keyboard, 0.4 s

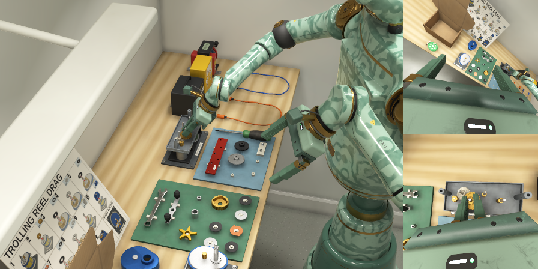R -68 1300 1630, -57 82 -1, 0 1 100, 14. L 143 878 1012, -67 73 11, -8 -21 97, 110. Base. Camera 1396, -1 63 78, 100 1 0

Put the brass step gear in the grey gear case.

R> z10
